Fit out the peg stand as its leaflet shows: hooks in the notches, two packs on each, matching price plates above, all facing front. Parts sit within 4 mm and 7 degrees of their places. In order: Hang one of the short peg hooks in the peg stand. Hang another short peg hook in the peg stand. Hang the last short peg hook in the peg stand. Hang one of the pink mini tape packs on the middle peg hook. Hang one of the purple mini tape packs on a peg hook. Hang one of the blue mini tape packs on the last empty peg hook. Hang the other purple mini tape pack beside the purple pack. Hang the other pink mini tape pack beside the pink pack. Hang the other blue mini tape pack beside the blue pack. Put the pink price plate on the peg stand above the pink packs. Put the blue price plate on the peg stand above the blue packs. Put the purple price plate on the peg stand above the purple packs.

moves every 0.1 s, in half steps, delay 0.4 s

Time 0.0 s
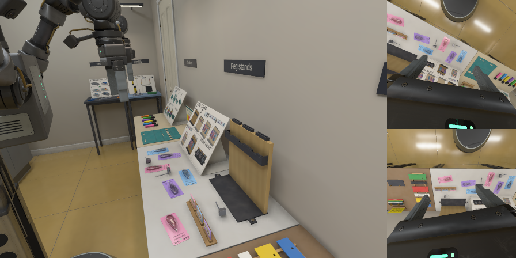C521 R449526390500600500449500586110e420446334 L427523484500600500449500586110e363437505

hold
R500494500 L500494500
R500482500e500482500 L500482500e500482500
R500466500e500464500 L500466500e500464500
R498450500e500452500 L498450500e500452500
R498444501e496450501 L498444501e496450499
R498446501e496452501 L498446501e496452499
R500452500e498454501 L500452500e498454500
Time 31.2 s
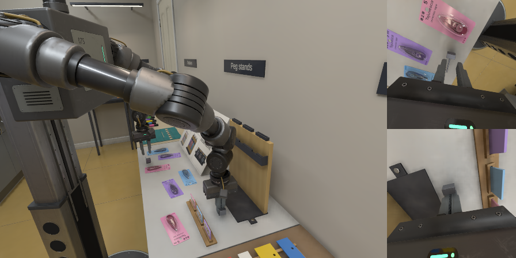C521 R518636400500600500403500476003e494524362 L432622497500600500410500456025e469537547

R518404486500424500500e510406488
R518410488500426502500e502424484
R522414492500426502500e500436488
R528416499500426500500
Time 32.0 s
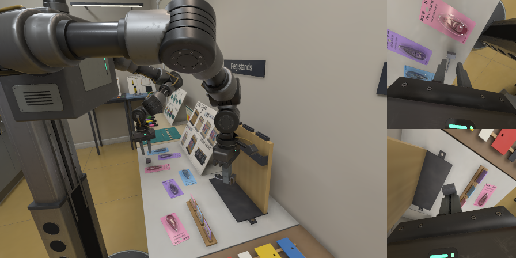C521 R524599396500600500452500412003e499492353 L432622497500600500410500456025e469537547

R550434523500448500500e497470540
R548452521500466500500
R532486513500484500500
R514510506
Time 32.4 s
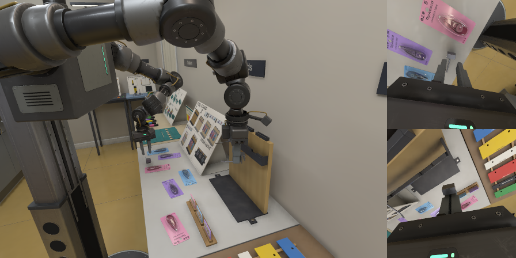C521 R532582398500600500503500400003e498480358 L433622497500600500410500456025e469537547

R502526500
R500522500
R500514500
R498506500
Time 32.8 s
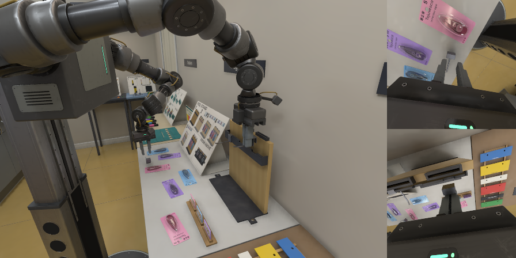C521 R541573402499600500529500404003e498476366 L432622497500600500410500456025e469537547

hold
hold
hold
R500510500 L498524510
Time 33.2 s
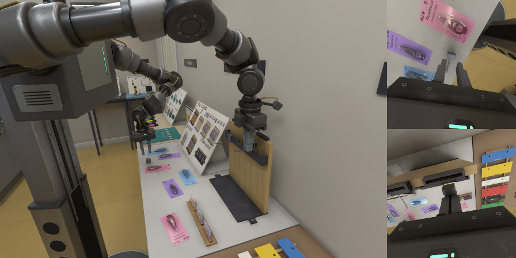C521 R542577402500600500529500404003e499479366 L432622497500600500410500456025e469537547

R502520500 L494548520
R502524502 L493564524
R504518504500500498500 L496560516500500500500
R502518502 L500546506
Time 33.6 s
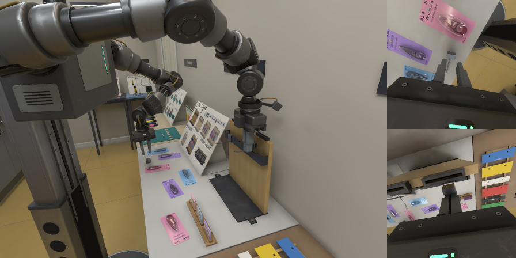C521 R541577402500600500529500404003e499479366 L433622497500600500410500456025e469537547

R504520498 L502528500
R502522496e502522500 L502512496
R500522498e502528498 L500504498500500500475
R498518500
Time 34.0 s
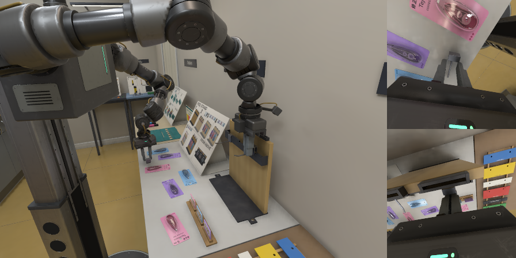C521 R542581403500600500529500404003e499483367 L432634501500600500410500456025e456541557

R498518500 L498504500
hold
hold
hold
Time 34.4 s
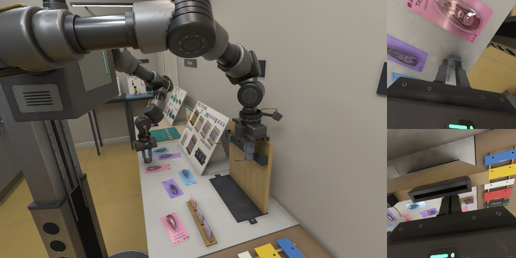C521 R542586403500600501529500404003e499487367 L432636500500600500410500456012e453542558

R498504500498500502519 L508480490500498500500
L524456481500494500500
L553436463500484500500
R498498498 L573430448500476500500e612454414
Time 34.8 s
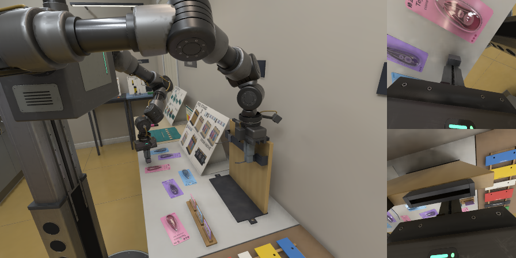C521 R543587403501600500529500404003e499489367 L432636500500600500410500456003e453542558

R488476494 L589428436502468500500
R470458489502496498528 L593432432502464500500
R432458481502482500500 L596434428502460500500e596416408
R401472472500464500500 L594438428502460500500e582408412
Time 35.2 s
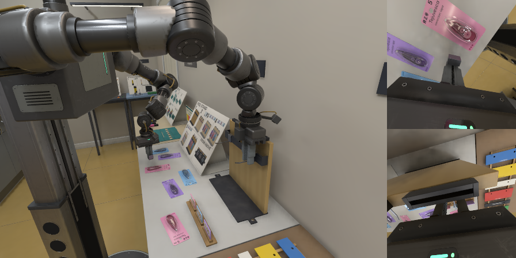C521 R542588403500600499529499404022e499489368 L438628495500600499413500450003e462540553

R387496470500444500500 L594440426502458500500e566412423
R387514472500430500500 L596440424500456500500
R394530478500426502500 L592440424500456500500e539420431
R400536484500424502500 L592440422500456500500e536416429
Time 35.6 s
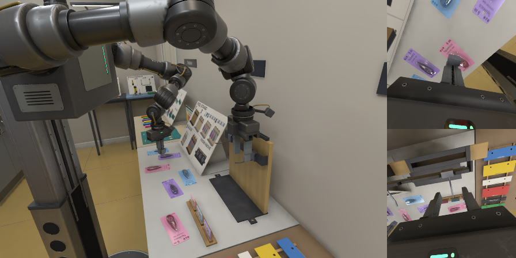C521 R534581400500600500536500407050e499482360 L457614482500600500428500430003e482527534

R406542486500422502500e500528480 L588438418500456500500e530424429
R414546490500424502500e502546480 L584438418498456500500e519440436
R416554490500424502500 L586438418498456498500
R418560490500424500500e504562498 L588440418500456498500e512442428
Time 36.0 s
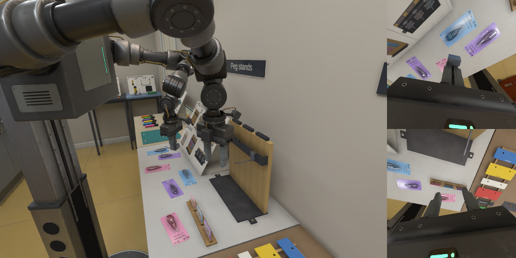C521 R512584395501600500574499433050e497478348 L475602467500600501453501412003e493510520

R422564488500424500500e500572494 L592444424500458500500e506440422
R422572486500424500500e498582494 L598444426500458498500e504448422
R428580482500428500500e490596488 L600448430500460498500e498466426
R436584483500434500500e486598488 L603450432500462498500e496464418
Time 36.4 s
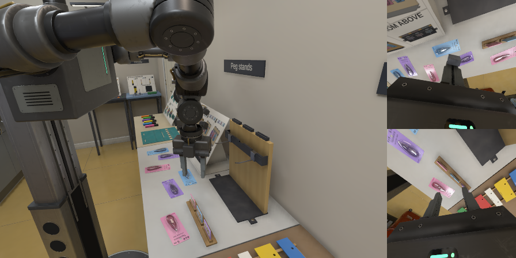C521 R495594393500600500598500480050e497485345 L492590450500600500481500402003e497497506

R456576487500454500500e482590484 L605456436500466500500e488464406
R476558491500476500500e482570484 L607460440498470498500e484476396
R490532496500490500500e486544488 L597470450500480498500
R496512500e494518494 L577486466500490498500
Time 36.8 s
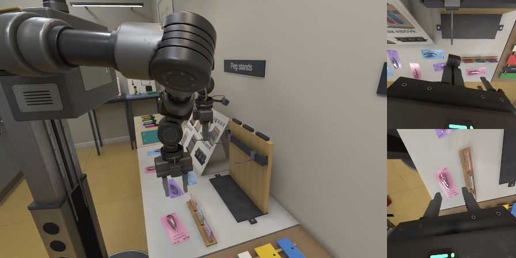C521 R480609390500600500595500531050e497501344 L511579435500600501510501401003e498487491

L544504483
L520518496
L504524502
L500524502
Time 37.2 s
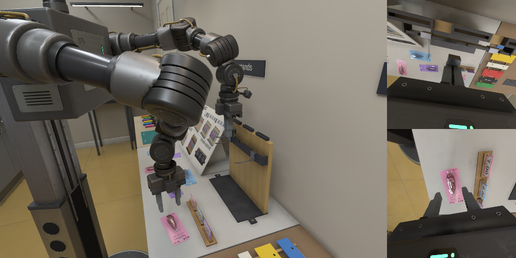C521 R475619389500600500588500547050e493516341 L531572424499600500528501404003e495482471

L500514502
R500500498 L500508500
hold
hold
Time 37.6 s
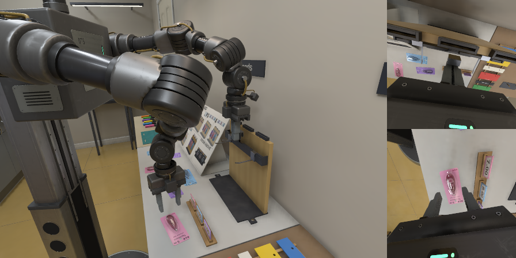C521 R475619389500600500588500547050e493516340 L535575422500600500528500404003e493486463

hold
hold
hold
R500526500 L502510502500498500505
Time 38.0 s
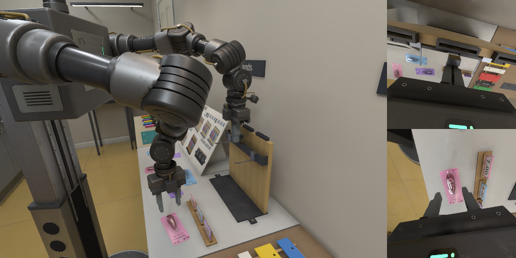C521 R475619389500600500588500547050e493516340 L535577422500600500528500404003e493488463

R500554500 L504518504502498500500
R498570500 L504522504
R500568502500502500496 L504518502
R498554502 L502518502
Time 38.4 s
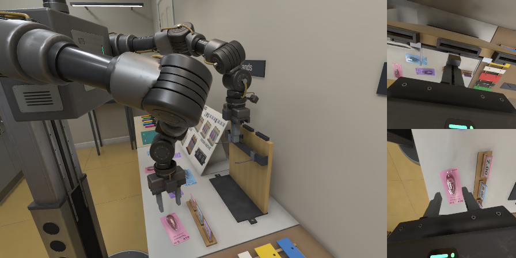C521 R475619389500600500588500547050e493516340 L535577422500600500528500404003e493488463

R498538500 L502516502
R500518500 L500516500
R500508500500500500496 L500518500
L500520500
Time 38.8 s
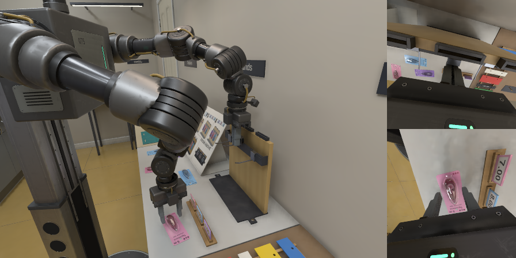C521 R475632389500600500589500546050e491525341 L536581423500600501529501404003e492491462

R500498500500500500496 L500520500
L500512500
R500498500500500500496
hold
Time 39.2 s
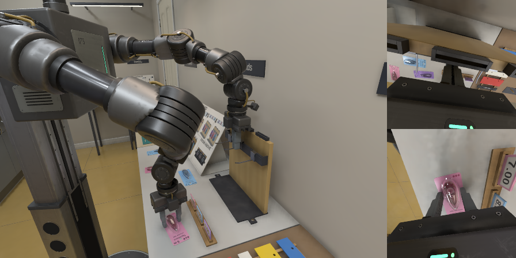C521 R475636389500600500589500546042e489529342 L536585423500600501529501404003e492493461

R500500500500500500496
hold
R500500500500500500496
hold
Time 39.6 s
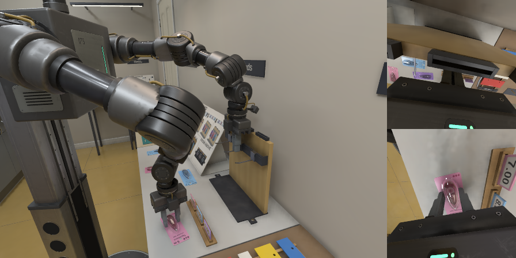C521 R475636389500600500589500546034e489529342 L536587423500600501529501404003e492495460

R502486500500504498496 L498500500500500500519
R506458498498510498500
R512434492494526498500
R520422486488550498500 L500500500
R526424481484568498500 L498486500
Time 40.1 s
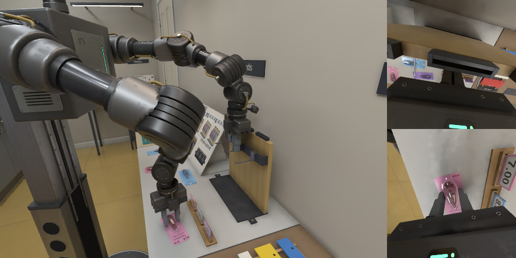C521 R475636389500600500589500546032e489529341 L536587423500600501529501404003e492495460

R529426477482574498500e520444520 L492462500
R527430473480576500500e518444516 L482436502498490504540
R525434471480578504505e516440512 L466420503494474512540
R521438468480580506500e514434506 L460418509490456520536e513444554
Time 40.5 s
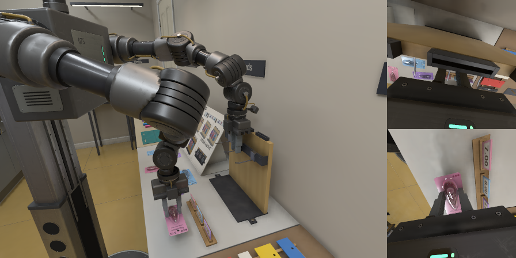C521 R478623387501600495597500523032e492521341 L536587423500600501529501404022e492495460

R519438468482580508500e508436496 L462426515485442526500e514452572
R517440470484578510500e504436488 L468436519481434528500e516468590
R519442474486578512500e502440486 L472444519477432528500e516488608
R522442482486578514500e498448480 L478446520473432525500e513504624
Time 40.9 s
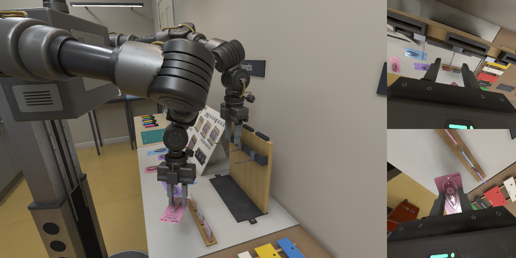C521 R483609381494598483596500471032e495510343 L532574423496600498539500408057e494487465

R524442493488578516500e496456484 L482448518471434523500e507518634
R526444503492576518500e498456484 L486448516470434519500
R528444509494578518500 L486446512468432515500
R532446515496578518500 L484444506466432509500
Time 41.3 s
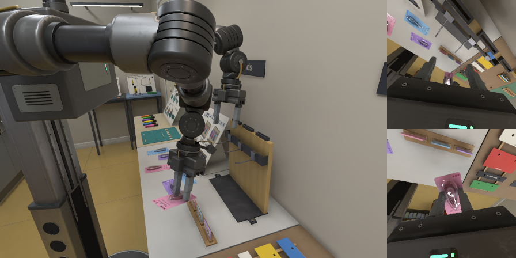C521 R487597376477595480566500425032e497497341 L525562426483597480575500434072e497480483

R534448521498576518500e492486478 L480442496466434505500
R537450527502578518500e491484476 L474446479466434503500
R541450531504578518500e491492466 L473454465466438499500
R543450535508578518500e483508460 L477472455472450497500
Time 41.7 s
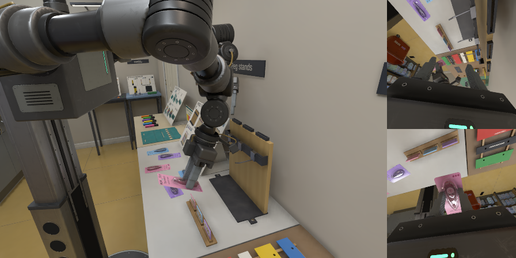C521 R492586376458591492518500402032e496489338 L523551429488588454597500474072e497485509

R547452537510576516500 L485494454482468498500e500542492
R551452541512576516500 L493506462492484500500
R555452543514578514500 L498508480
R559452549514576512500
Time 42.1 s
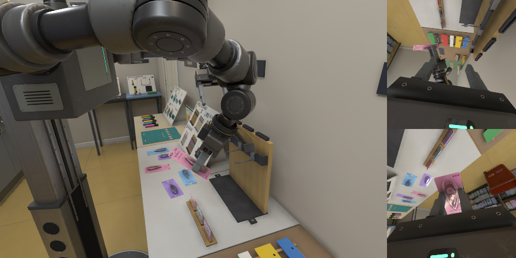C521 R500576382450585519464500407031e494487332 L518541425513575435598499518072e492495528

R561452553516574508500
R555462553514562506500
R543480547510542504500
R529494535506520502500
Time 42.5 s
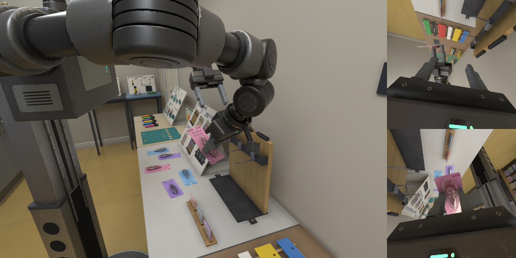C521 R511566390460577550422500437031e490491322 L517542419520571433596500529072e493501526

R516500518502508500500
hold
R498500502
hold
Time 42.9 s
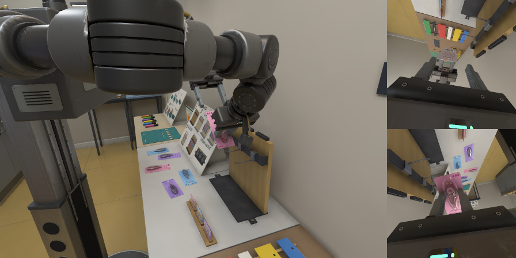C521 R521560400478571567405499470031e486498315 L516541419520571433596500529072e493501526

hold
hold
R500500500
hold
